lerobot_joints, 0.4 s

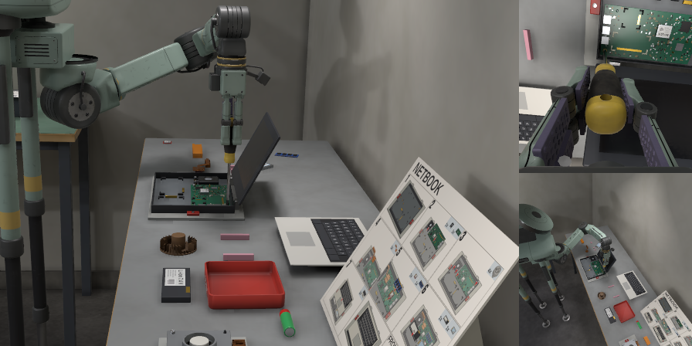R joints -35 106 67 112 -114 -103 90, 594 -173 187, 0 -1 -100, -10 99 -1, 31. Torso joints 599. Base. Camera 486 -1881 592, 10 96 -28, 99 -9 4
{"j1.pos": -35.0, "j2.pos": 106.3, "j3.pos": 66.9, "j4.pos": 112.4, "j5.pos": -114.4, "j6.pos": -103.4, "j7.pos": 90.3, "grip.pos": 26, "t1.pos": 598.7, "forward.pos": 0.0, "left.pos": 0.0, "turn_left.pos": 0.0}

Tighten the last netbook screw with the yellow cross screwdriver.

{"j1.pos": -34.6, "j2.pos": 106.1, "j3.pos": 67.4, "j4.pos": 112.1, "j5.pos": -114.3, "j6.pos": -103.5, "j7.pos": 140.1, "grip.pos": 18, "t1.pos": 598.9, "forward.pos": 0.1, "left.pos": 0.1, "turn_left.pos": 0.0}
